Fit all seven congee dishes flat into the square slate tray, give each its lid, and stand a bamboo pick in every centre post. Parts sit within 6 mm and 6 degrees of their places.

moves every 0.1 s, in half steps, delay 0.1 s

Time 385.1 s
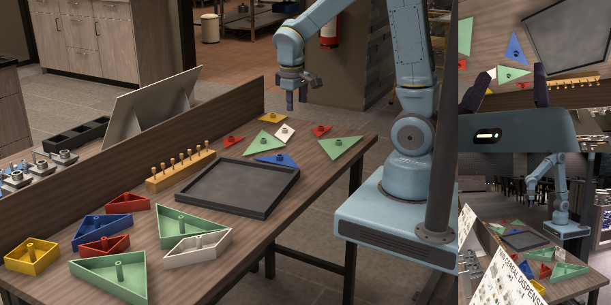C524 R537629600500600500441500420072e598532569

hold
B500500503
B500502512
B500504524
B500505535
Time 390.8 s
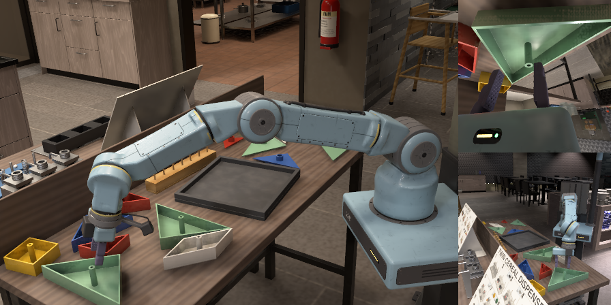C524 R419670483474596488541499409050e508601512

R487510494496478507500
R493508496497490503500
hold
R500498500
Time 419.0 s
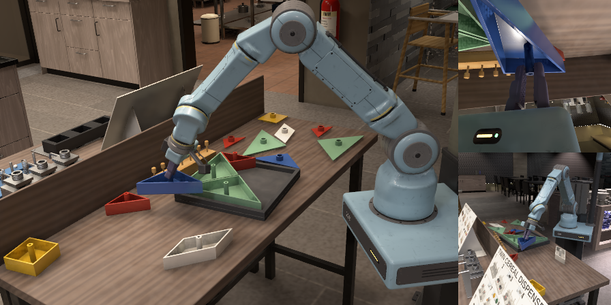C524 R454658563462590519454500411012e531559538

R605494561501552498500
R607496562500552500500
R607496562500552500500
R607500562501552498500
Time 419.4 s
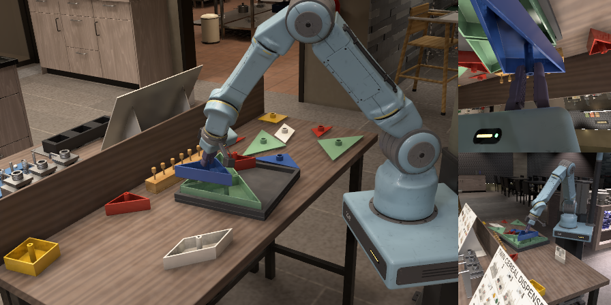C524 R478657577472590532423499436012e540551532

R608502560501552498500
R607504562501552498500
R607506562501552498500
R602508558501550498500
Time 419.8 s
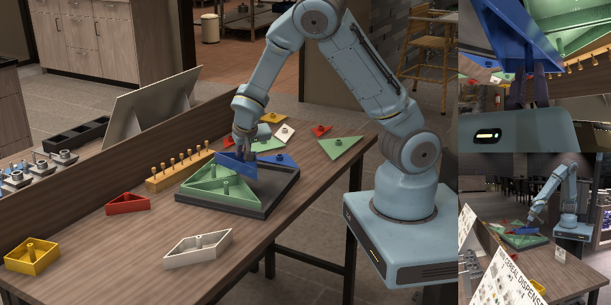C524 R503657589487591540404499471012e544549529

R597512555501546498500
R581518546501540498500
R557522533501528498500
R534518518502516501500
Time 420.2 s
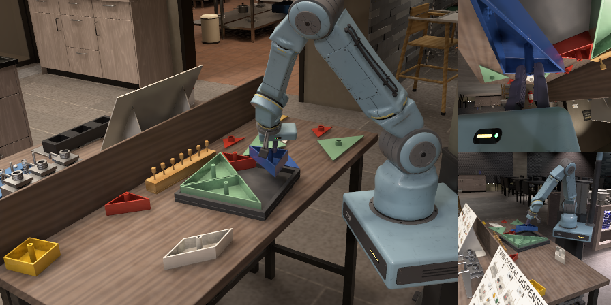C524 R522661600501591542400500503012e543549532

R515510506
R504502501500502500500
hold
hold
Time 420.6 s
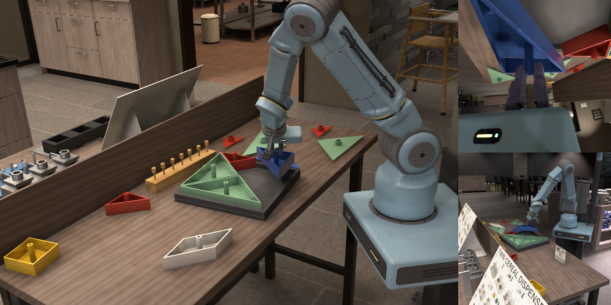C524 R526663601503591542400500508012e541551534

hold
R498502499
R500504500
R500506500
R500510500
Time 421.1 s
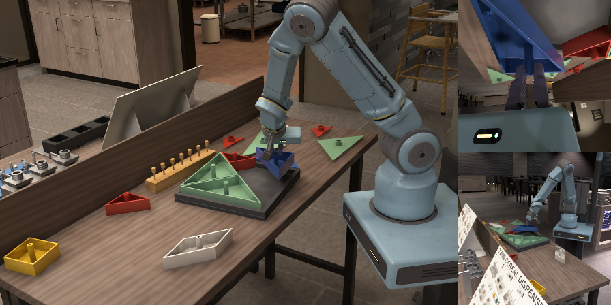C524 R525663601503591542400500508012e540551534

R501512498
R501510498
R500508500
R500510500
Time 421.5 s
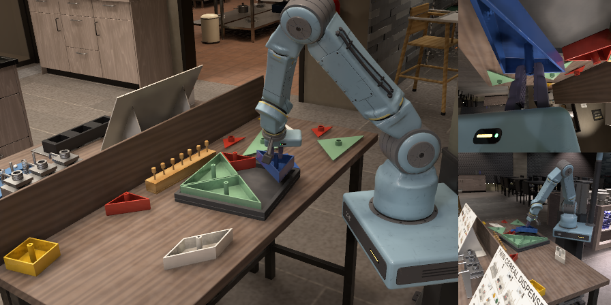C524 R525666601503591542400500508012e539552535

R500510500
R500510500
R500510500
R500510500
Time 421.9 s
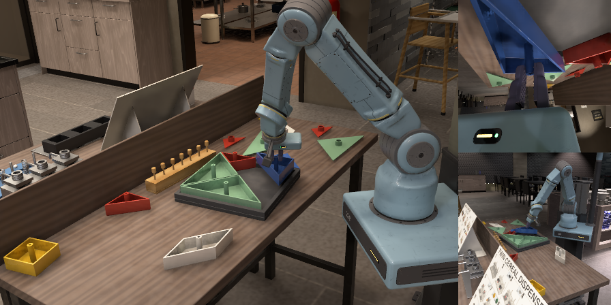C524 R525668601503591542400500508012e537554536

R501510498
R502510501
R504510501
R504510501
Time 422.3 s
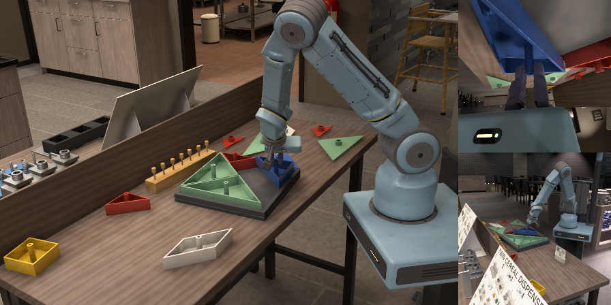C524 R526671601503591542400500508012e535555537

R502508501
R502506501
hold
hold
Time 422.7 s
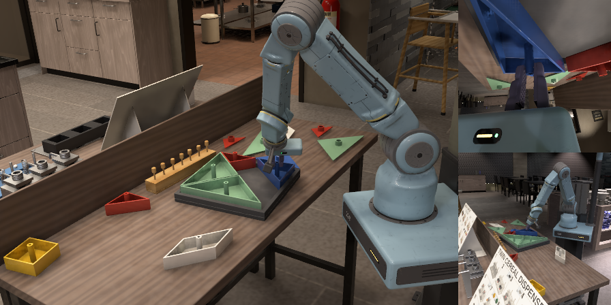C524 R526673601503591542400500508012e534556539

hold
R498500499500500500540
R498498499500500500540
R498496501500500500540
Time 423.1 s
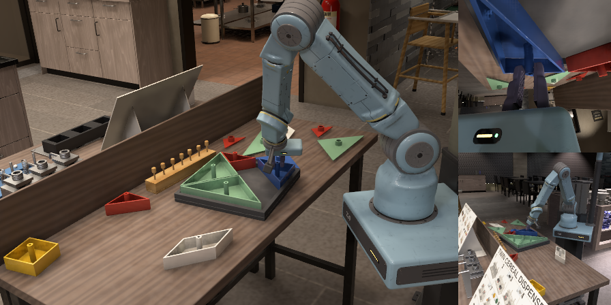C524 R526673601503590543400500508020e534556538

R498496501500500500540
R498496499500500500533
R498490499
R500470500
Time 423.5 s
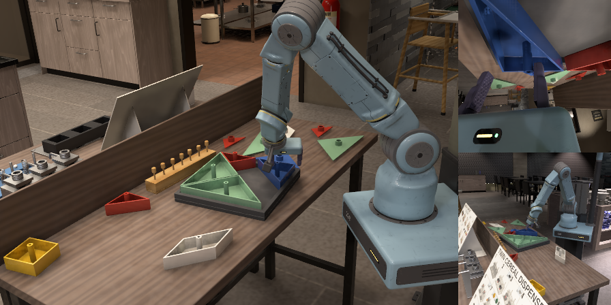C524 R526672601503590543400500508072e534556538

R493454496498502501500
R462464473487510502500e531476492
R426484448475518501500
R403498433468522503500
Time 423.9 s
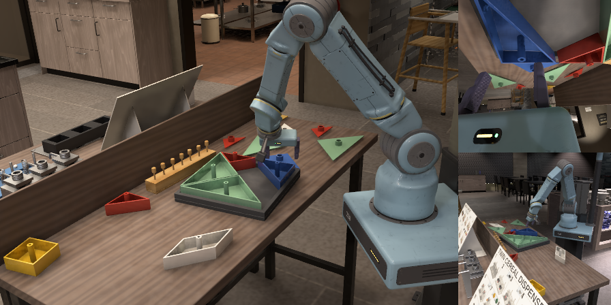C524 R520664597504593536401499513072e540551535

R397504425465524507500
R395508424464524509500
R392508426464524510500
R392510426466524511500
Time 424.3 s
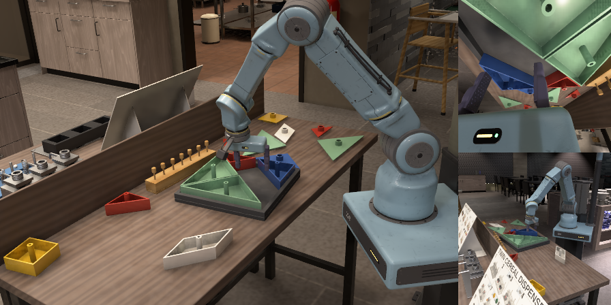C524 R497665582503599511405499531072e537554537

R394510426465524513500
R390510425465524515500
R390508427466524517500
R390510427467524520500
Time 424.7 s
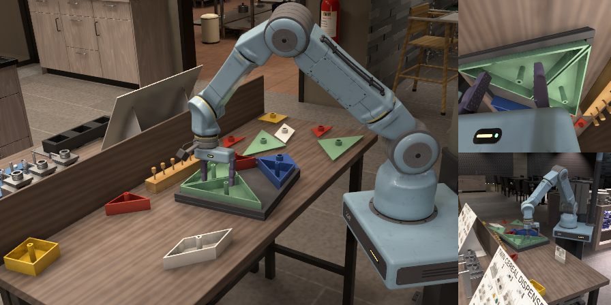C524 R473667567492599486412500548072e529561541

R390510427469524520500
R391508429471524521500
R390508427471524523500
R389510429470526525500
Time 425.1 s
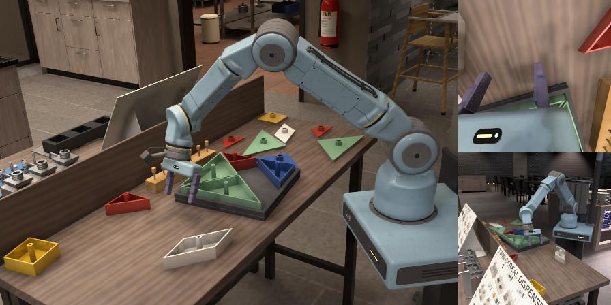C524 R448668551473591468423500563072e522569543

R388510433472526525500
R388508433475524528500
R390508433477524529500
R390508433477526529500
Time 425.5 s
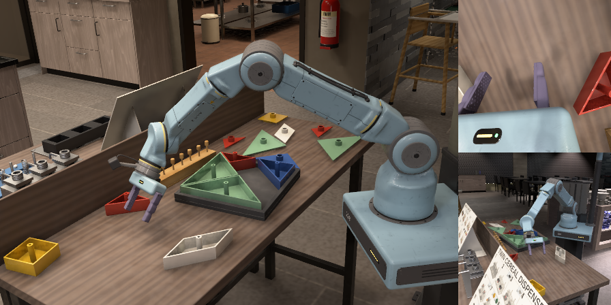C524 R424670536450576458435499576072e514581543

R388510433477526529500
R390510435479526531500
R391508438481526532500
R399510444485524529500
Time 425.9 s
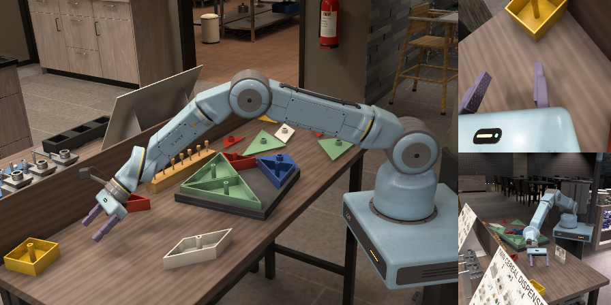C524 R399671522427555459451500587072e506597541

R412510450488520528500
R432510462490516522500
R455512477494512515500
R476506489
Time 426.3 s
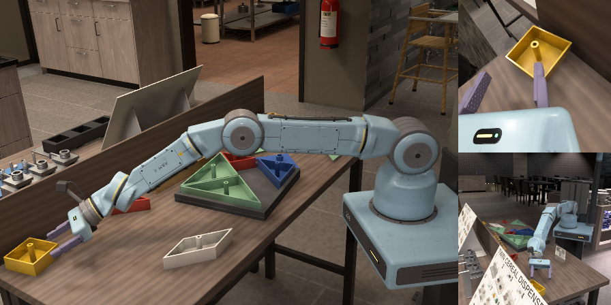C524 R382673512414538466463500593072e501619536

hold
hold
hold
hold
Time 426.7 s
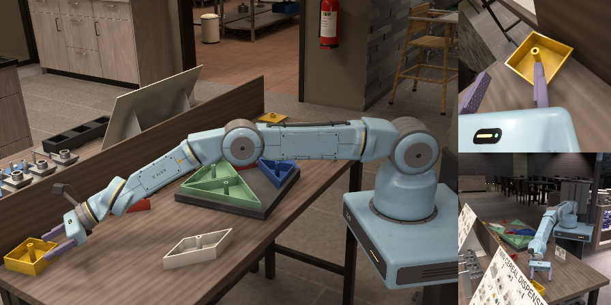C524 R380673511413536467465499593072e500625534

hold
hold
hold
R500502500
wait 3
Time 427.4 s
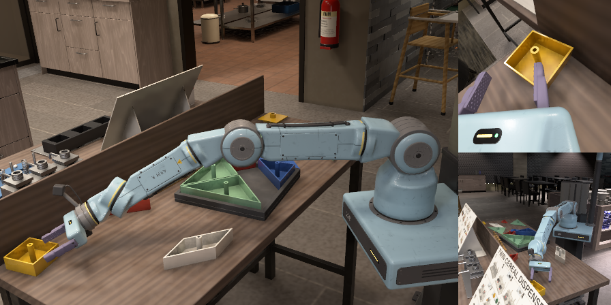C524 R380673511413536467465499594072e500625534

R504506499
R506512500
R504516499
R502518501
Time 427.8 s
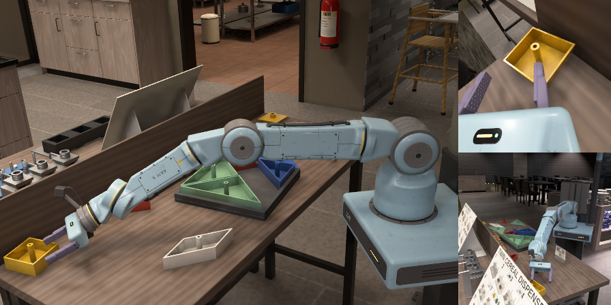C524 R381675511413536467465499594072e500625534

R504512501
R507502504
R513500506
R519500507
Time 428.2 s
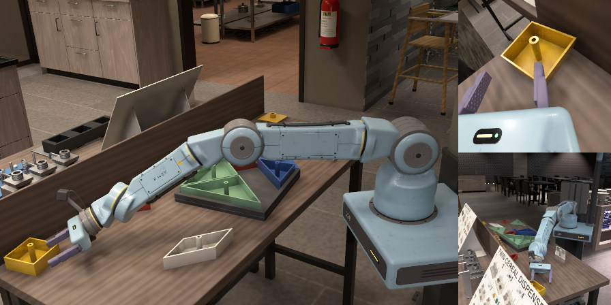C524 R382677512413536467465499593072e500625534

R526502510
R530502511
R532502513
R534502514
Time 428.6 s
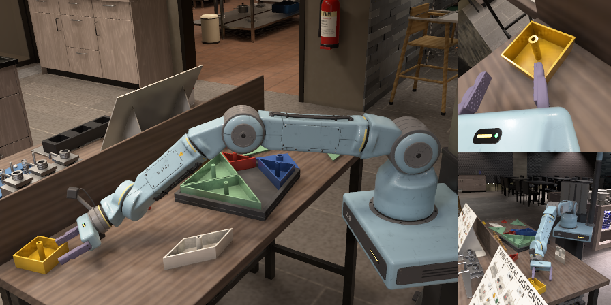C524 R388677514413536467465499594072e501616534

R535502514
R536502512
R532502513
R530502511
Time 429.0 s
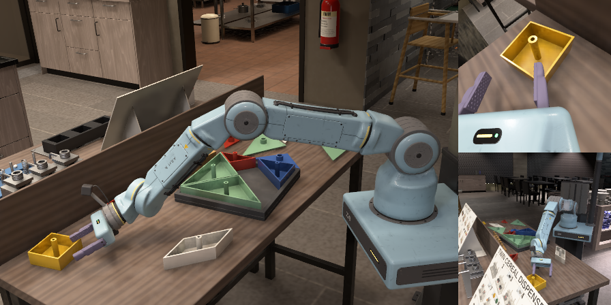C524 R395677517413536467465499594072e503607534

R526502510
R523502509e504484509
R515502506
R510502503
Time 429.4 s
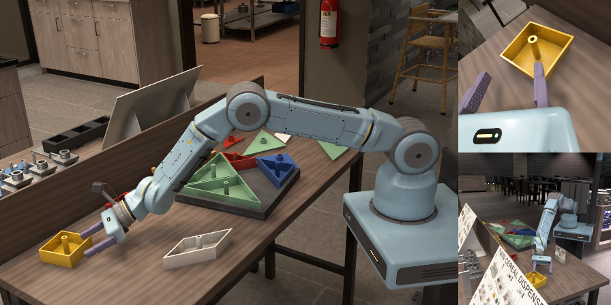C524 R401677519413536467465499594072e504602535

R501494498
R497486497
R494470498
R498462499
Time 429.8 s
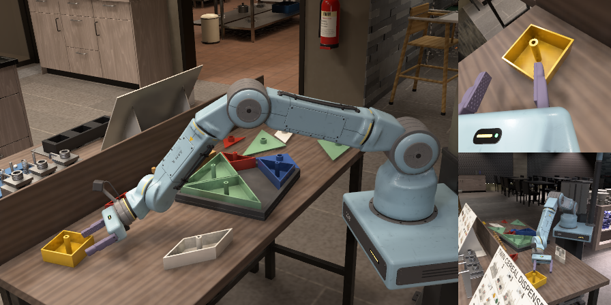C524 R401675519413536467465499594072e505601535

R500472500
hold
hold
hold
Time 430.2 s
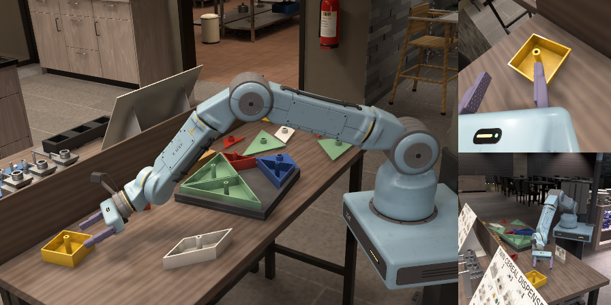C524 R401670519413536467465499594072e506597535

R488492499503500490478
R475486499508500479500
R479488500507500481500
R488498499505500489500
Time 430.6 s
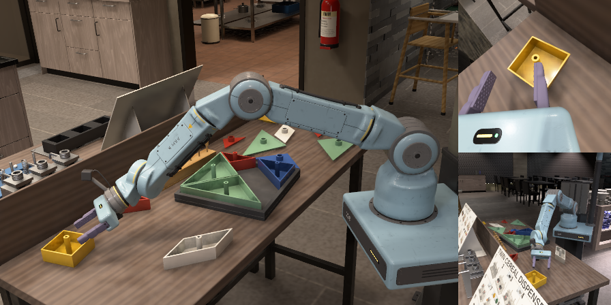C524 R398668519416545469465500594057e506597538

R492502500504500493500
R492506500504502493500e495516532
R493514494503500490500e492530550
R494514492503500490500e491540562
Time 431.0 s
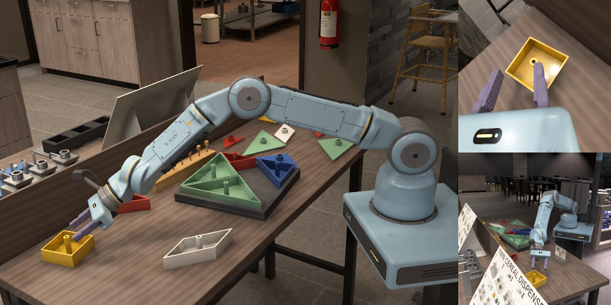C524 R396669518420552471465499594050e505599544

R489496503502500492500e495546567
R487486509502502494500e498544558
R488490507504502495500e499536533
R490498499504500493500e496536515
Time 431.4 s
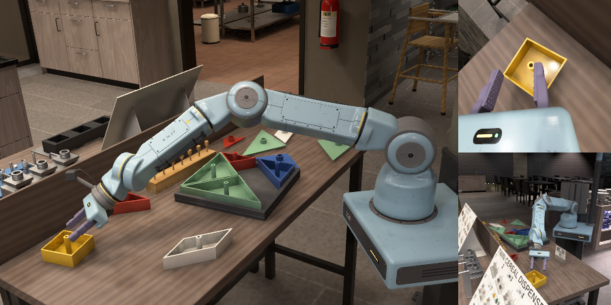C524 R393669519422557472466499594050e505609556

R492502500503500490500e495536509
R489508503503500488500
R484514499504500485500
R488514499504500487500
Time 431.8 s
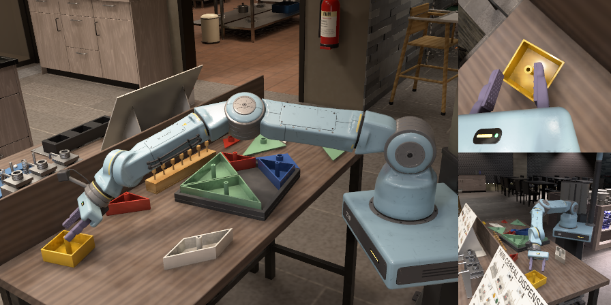C524 R391670519427564474466500594050e503617558

hold
hold
hold
R500518492500500500460
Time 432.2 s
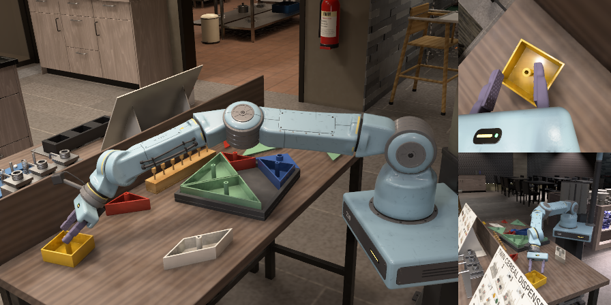C524 R390671519430567475466500594050e502622555

R503532488500500500460
R503526490500500500460
R501508496500500500460
hold
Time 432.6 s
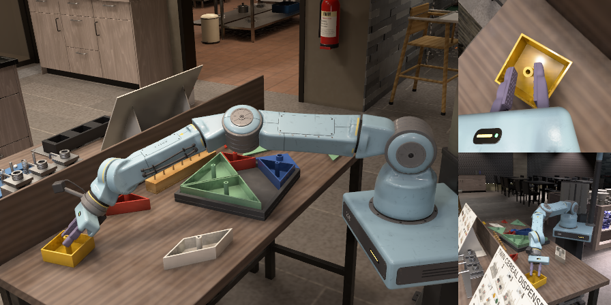C524 R390676517430567475466500594020e502624554

R500498500
hold
R503494503
R516482515500498500500
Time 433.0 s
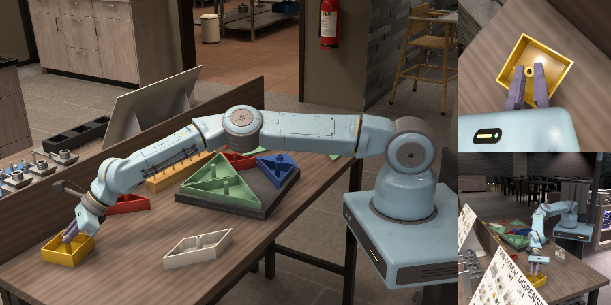C524 R390676517431567475466500594013e502624554

R534472528499494502500
R555470547500490500500
R572472560500486500500
R585472572500484500500
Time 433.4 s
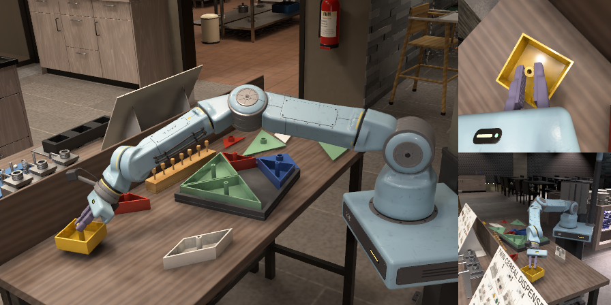C524 R400671525432567471461500592013e506614565

R596474577500484500500
R598476578500484500500
R598476580498482499500
R599478582499482498500
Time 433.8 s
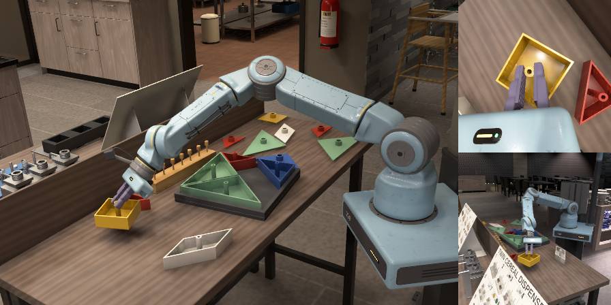C524 R421665541436567463450499587013e520602589

R597478582500482500500
R600478580500482500500
R599480582500482500500
R599482582500482500500
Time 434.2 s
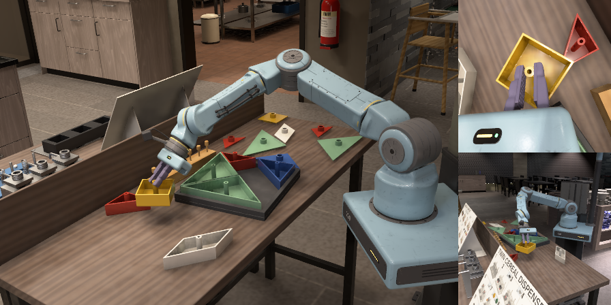C524 R443661559441567455439500579013e540603613

R599484582498482499500
R599484582498482499500
R599486582500482500500
R600488580500482500500
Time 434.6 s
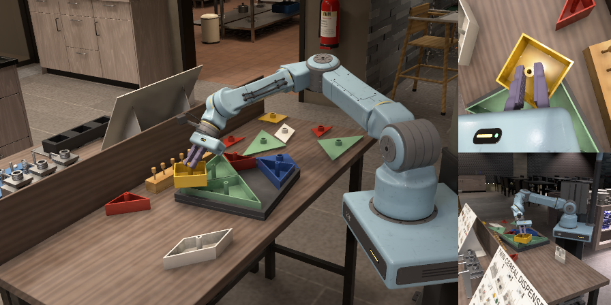C524 R465657576448567448429500571013e564611629

R599490582498482499500
R599494582498482499500e604542528
R601498583500482500500e602540521
R595506577500482500500
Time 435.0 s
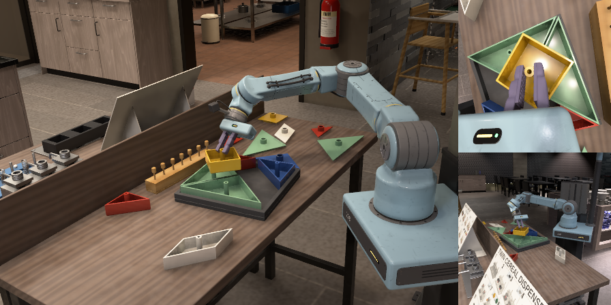C524 R488656593455567441420501561013e588619637

R582516569500484500500
R555528547500490500500
R527536522
R508528509500498500500
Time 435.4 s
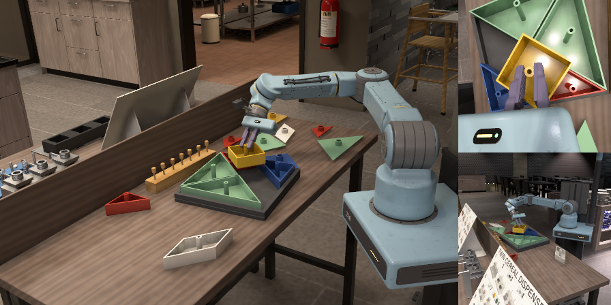C524 R503660605461567437415500553013e604626639

hold
hold
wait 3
R500500500
R499504498
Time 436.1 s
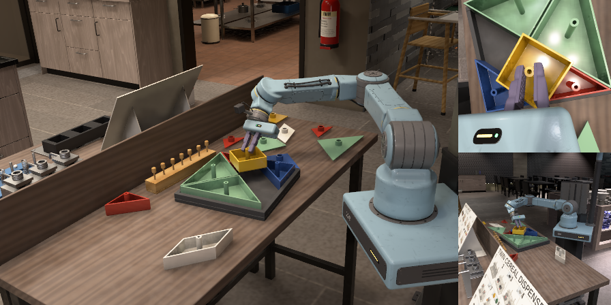C524 R504663606461567437415500553013e604628639

R499506498
R500508500498500499500
R500510500
R500512500
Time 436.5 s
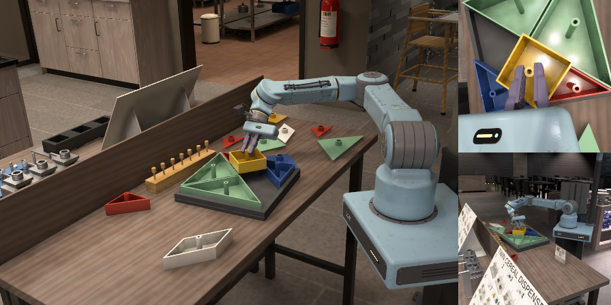C524 R504664605461567437415501553013e604629639

R500510500
R500510500
R500510500
R500510500
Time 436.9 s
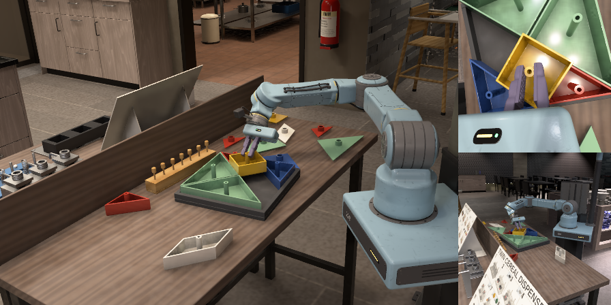C524 R503667605461567437415501553013e604631639

R500510500
R500510500
R500510500
R502510501
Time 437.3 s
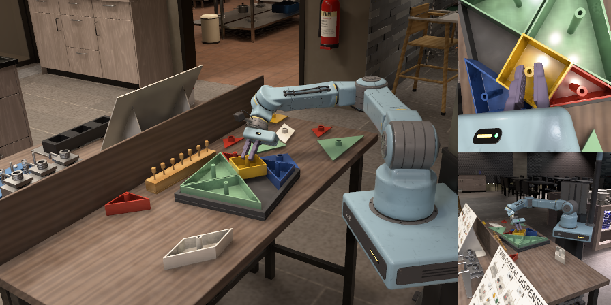C524 R503669605461567436415501553013e604633639

R502510501
R500510500
R500510500
R500510500
